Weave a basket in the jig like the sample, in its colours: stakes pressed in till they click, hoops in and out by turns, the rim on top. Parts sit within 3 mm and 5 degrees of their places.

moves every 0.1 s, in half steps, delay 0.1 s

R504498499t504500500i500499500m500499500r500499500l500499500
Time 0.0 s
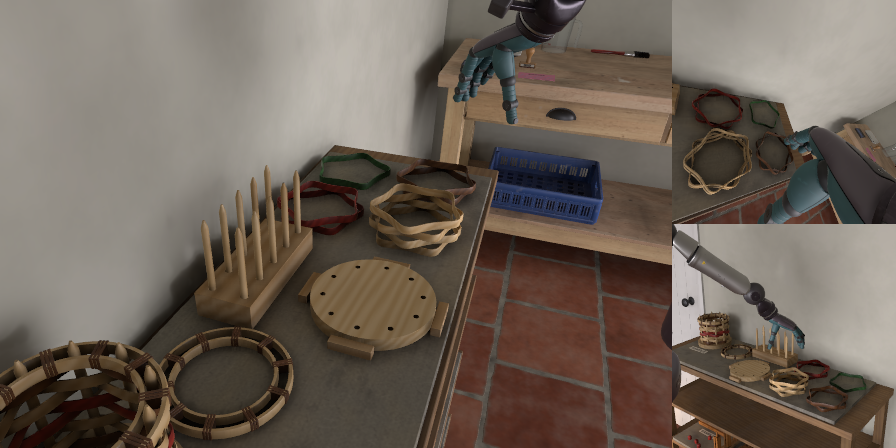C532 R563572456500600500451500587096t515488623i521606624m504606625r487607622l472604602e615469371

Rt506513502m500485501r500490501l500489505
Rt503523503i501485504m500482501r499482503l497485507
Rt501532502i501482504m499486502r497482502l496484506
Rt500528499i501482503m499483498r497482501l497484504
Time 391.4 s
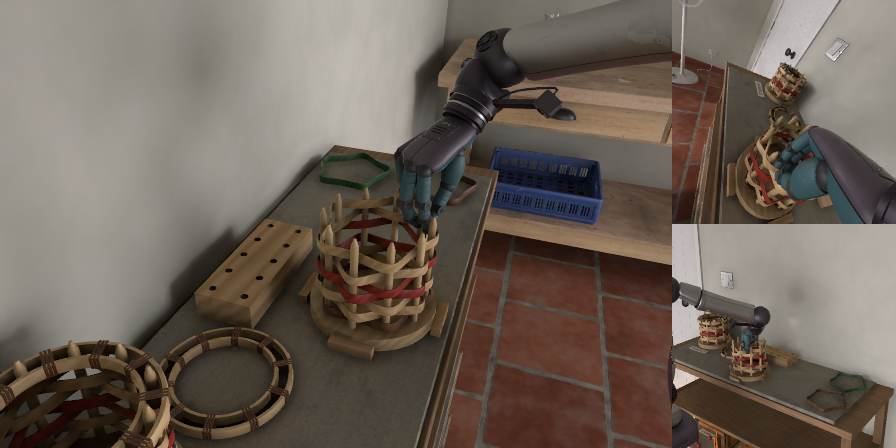C532 R535595405494599487419488443000t515542623i523553625m505553624r490543556l478542551e605516363

R502520502
R502498500
Rt504534481i495479489
hold
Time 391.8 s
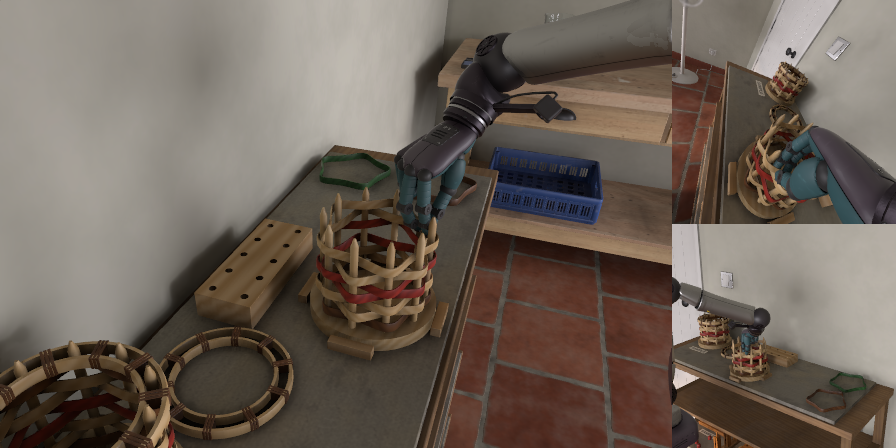C532 R536596405494599487419488443000t515542623i523553625m505553624r490543556l478542551e605516363

hold
hold
hold
R502500502498500500500t497503497i501508501m501508500
Rt494481500i500508500
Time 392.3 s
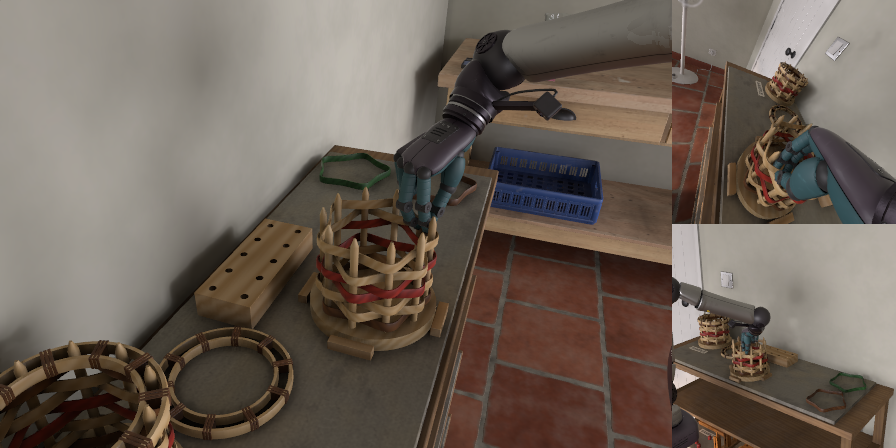C532 R535596405495599487418488443000t515542623i524553625m505553624r490543556l478542551e606516363

Rt495480500i499508500m502508499
R502498500t496476501i499508500m501508499
Rt497481499i499509500m499510500
Rt498491500i499510500m498512502
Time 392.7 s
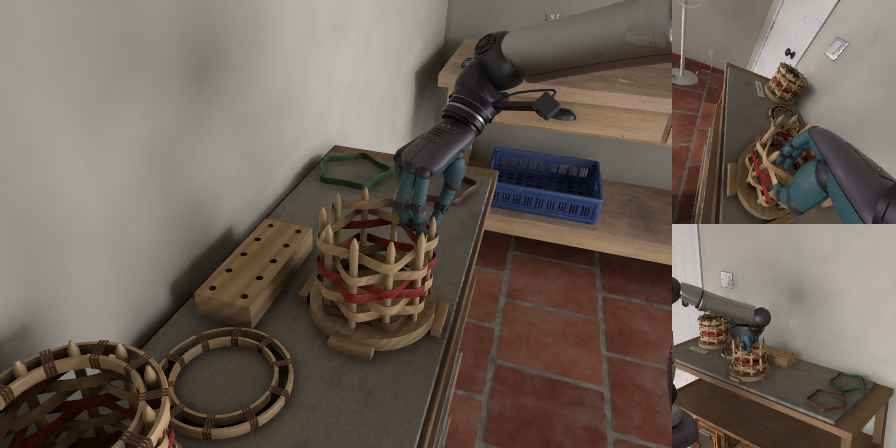C532 R535596405495599486418488443025t509523623i523562625m507563623r490543556l478542551e605516364

Rt499497500i499511500m498514502
Rt500501501i499512500
Rm499506500
Rm499502500
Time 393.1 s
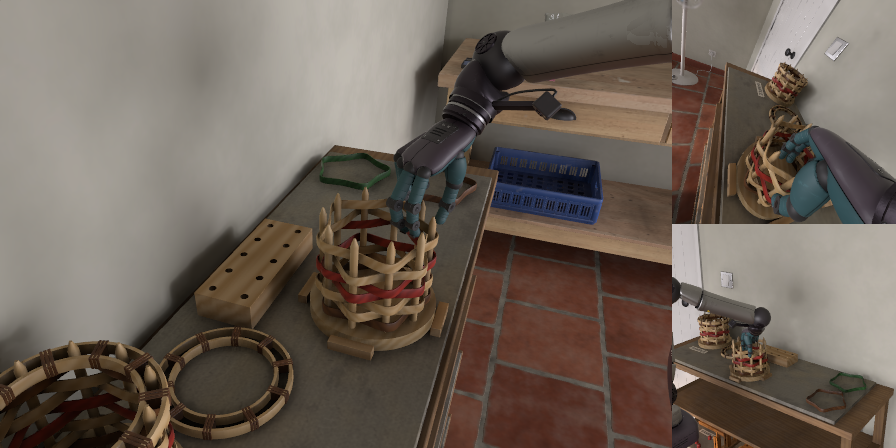C532 R535596405495599486418488443050t508514623i522578625m505579625r490543556l478542551e605516364

hold
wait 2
R502474502t507505501i502496500m502496500r500498510l501497509
R502448502500502500500
R501430504500506500500t506505500i502496500m502496500
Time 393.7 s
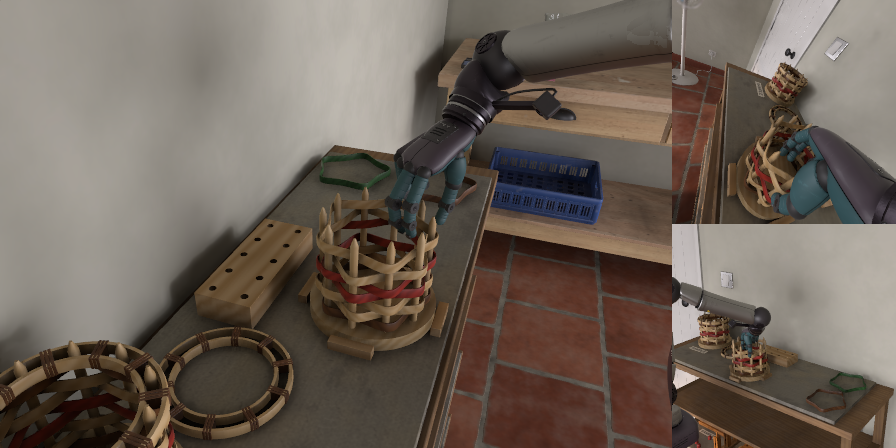C532 R535595405495599486418488443049t509515624i522579625m505579625r490542558l478541553e606516364

R499430504500514498500t502504500i500495500m501496500
R495450507500524498500t501504500i500495500m500495500e533490490
R493472509500536498500t500504500i500495500m500495500e534490485
R493490509501542496500t500504500i500495500m500495500
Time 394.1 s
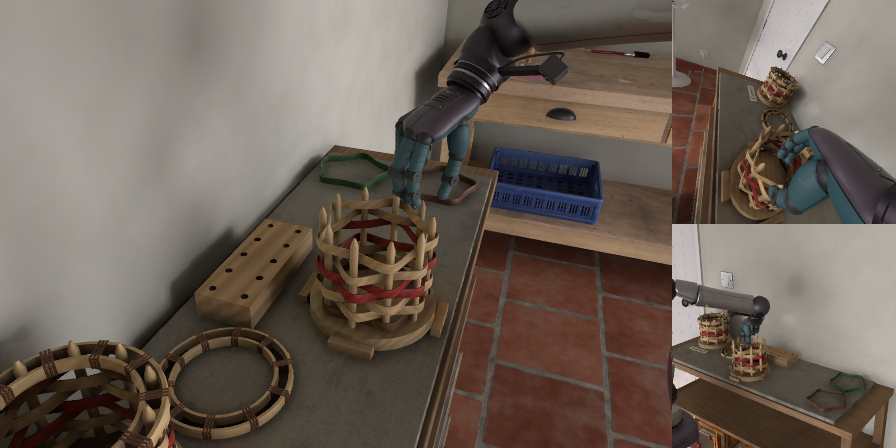C532 R535584405494599487415488449037t515521624i524573625m506573625r490541566l479539560e612513363

R491496511501544496500t500504500i500495500m500496500
R491500511501546496500t500504500i500495500m500495500
R489500511502546498500t500504500i500495500m500495500
R491500511502546498500t500505500i500495500m500495500
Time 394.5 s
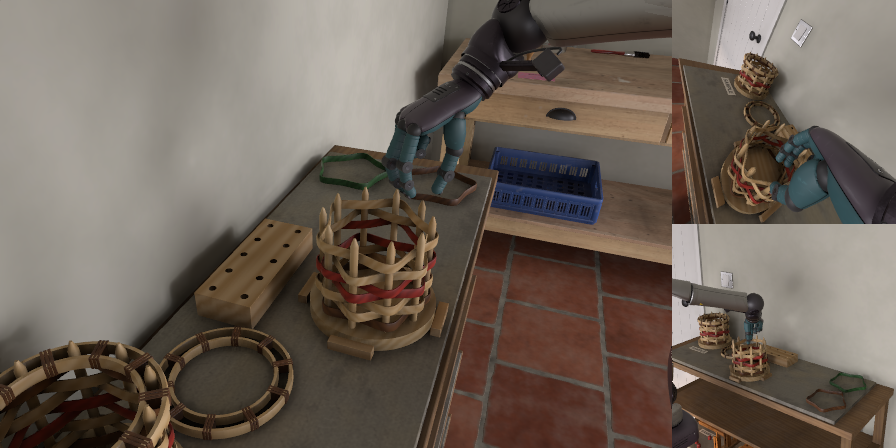C532 R533583407494599489404491473027t515526625i524567625m506568625r490541566l479539560e618512360

R491498511501544496500t500505500i500495500m500495500
R491498511501544496500t500505500i500495500m500495500e524496487
R489498511501546496500t500505500i500495500m500495500e515500480
R489500511501546496500t500505500i500494500m500495500
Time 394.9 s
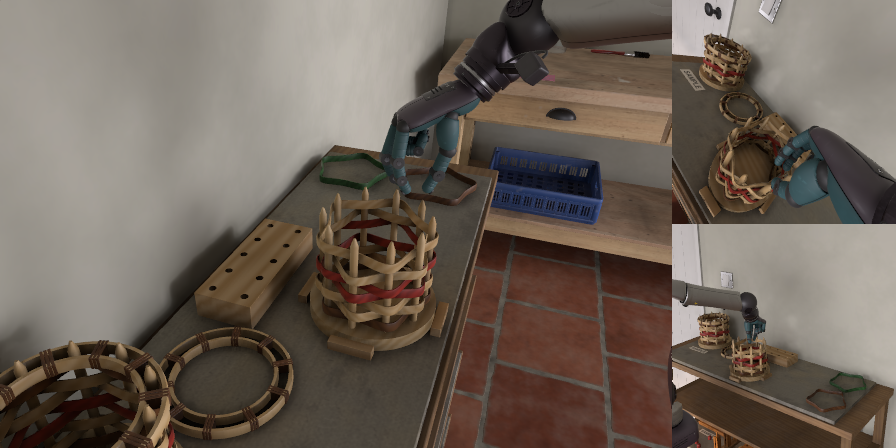C532 R531583409494599491400494499015t515531625i524561626m506561625r490541566l479539560e624511359

R489500511501546496500t500505500i500494500m500495500
R489498511501546496500t500505500i500494500m500495500
R489498511501546496500t500505500i500495500m500495500
R489498511502546498500t500505500m500496500
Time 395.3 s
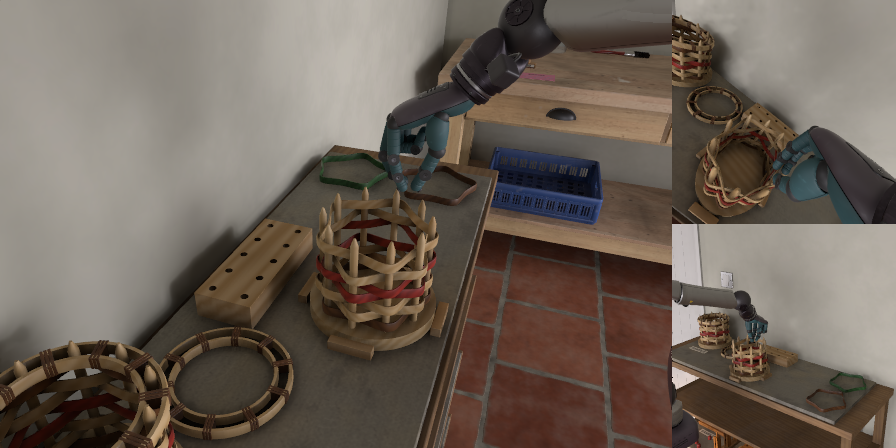C532 R529583411494600493404496526002t515537625i524554626m506555625r490541566l479539560e623512354

R489498511502544498500t500505498i499496498m500498499
R489498511502544498500t501518493i497491496m499492496r500500498l500500498
R489498511501546496500t504531485i496485493m498485492r500500497l501500497e435544424
R489500511501546496500t503523489i497488495m499489494e431552424
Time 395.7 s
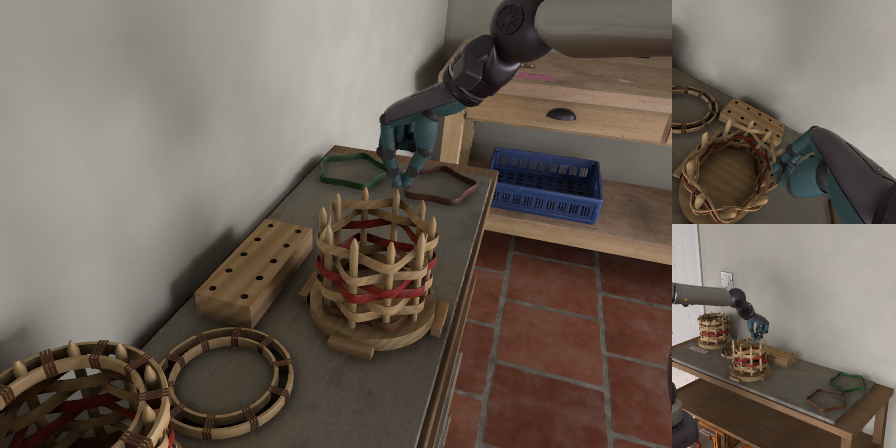C532 R527583413495600496416498554000t515543623i523550625m506550624r490541565l479539559e614518340

R489500511501546496500t502513494i500492497m499494497r500500497l501501497
R489500511501544496500t501504498i503496498m499499499r500500497
R491500511501544496500t500500499i500499499m499501500r500500497l500500498
R489500511501546496500r500500497l500500498
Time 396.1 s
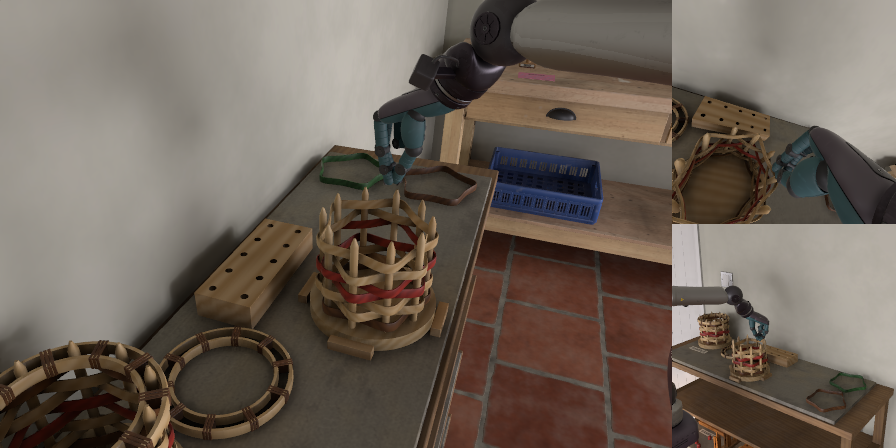C532 R525583415496600497431499573000t515544623i524550625m506550624r490541561l479540555e605525331

R492498513501546496500i500499500r500501498l500501498
R491500511499546496500r499501500l500501500
R493500511499544496500l500500501
R493504511499538496500
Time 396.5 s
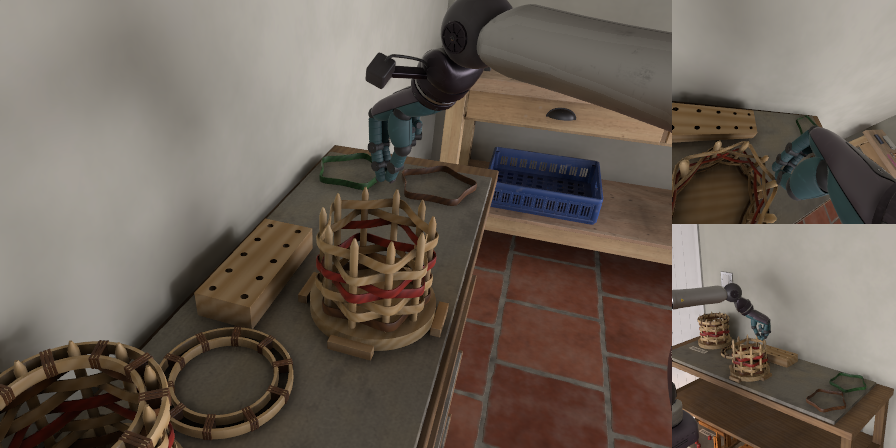C532 R523583417498600499453500588000t515543623i525551626m506551625r490541559l479541553e594535325

R493510511501530496500m500499500r500500501
R495524507i499498499e467536494
R499534504500508500500t500502500
R502528502
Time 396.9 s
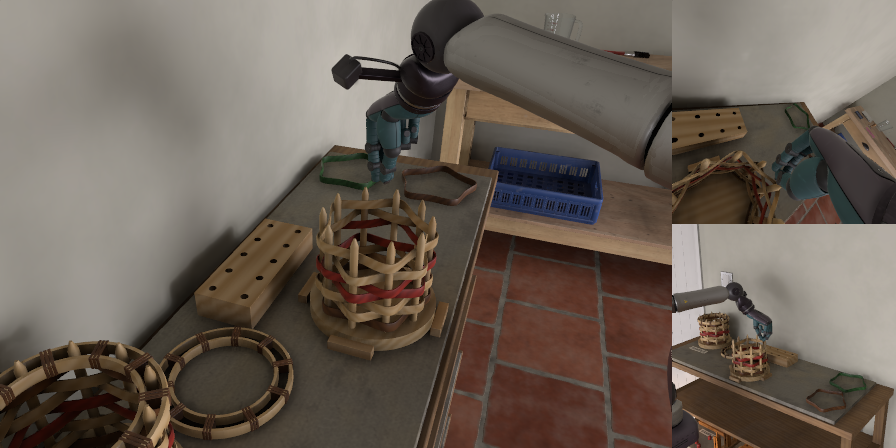C532 R521585418500600499471501596000t515542623i524551625m506551625r490541560l478540554e586543324

R504514501
hold
Rt500503499i499498499m501499499
hold
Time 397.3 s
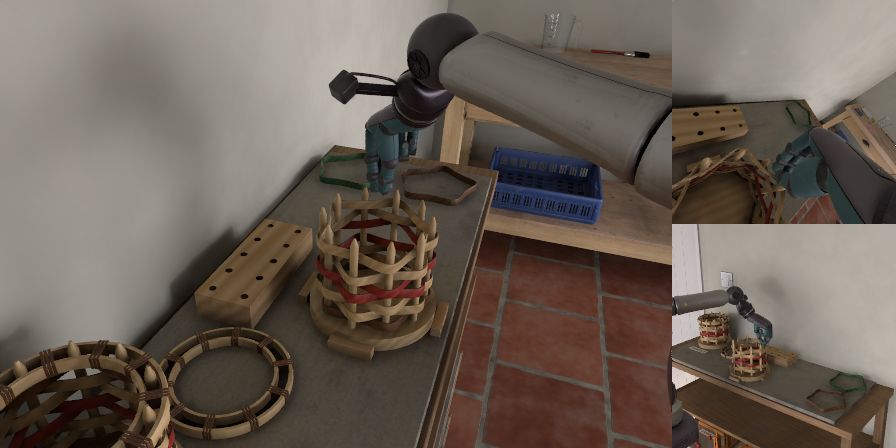C532 R521589418500600499472501596000t515542624i524551625m506551625r490541560l478540554e585544323

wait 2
R502500502
R502502500
R502506500502498500500
R502510500
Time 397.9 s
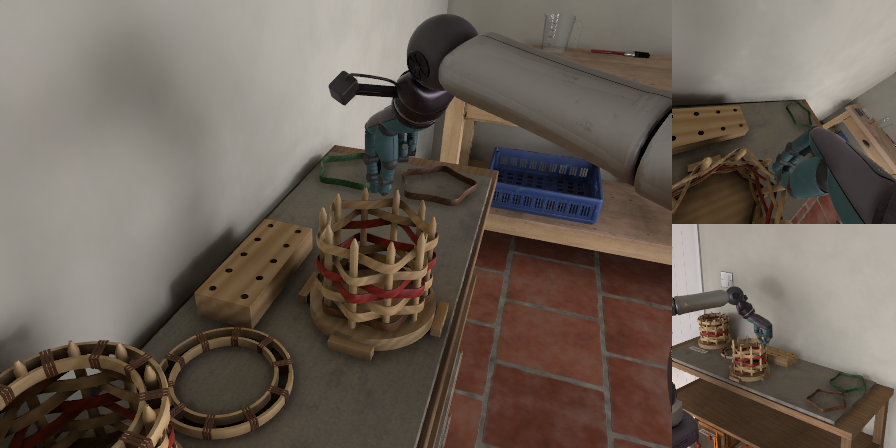C532 R521589418500600499472501596000t515543623i524551625m507551625r490541560l478540554e585544323

R502512502
R502512502m499499500
R502512502t501502499
R502512502
